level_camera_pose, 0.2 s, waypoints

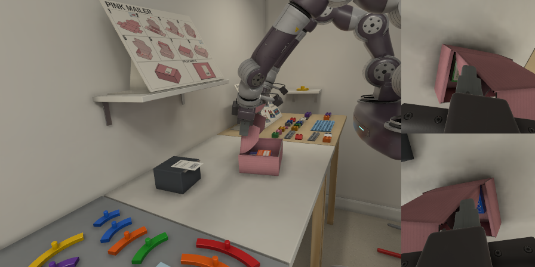R 207 226 991, -37 87 -31, 38 45 81, 0. L 129 225 797, -5 87 49, 27 -46 85, 0. Base. Camera 1181, -2 27 96, 100 8 0
R552556498463587469538545581000 L532556449495587549527454585000 B500500500

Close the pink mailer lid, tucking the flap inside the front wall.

R557559494464587467537546581000 L538559448497587549527453584000
